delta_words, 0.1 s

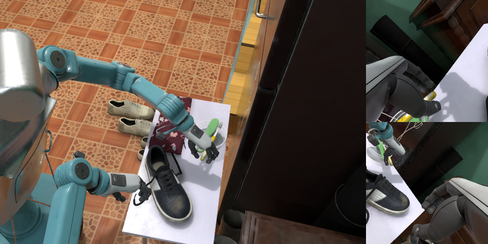R -79 994 498, 14 99 2, 98 -14 17, 36, tips 15 21 124, 21 72 126, 4 72 125. L 142 1136 727, 18 98 -9, -87 21 45, 29, tips 15 -24 125, 21 -69 126, 4 -69 125. Camera 1807, 5 79 61, 100 -6 0

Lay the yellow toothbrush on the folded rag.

R right 0 close 1t500500500i501500500m500499500 L right 0 close 4t500496500i500504500m500502500
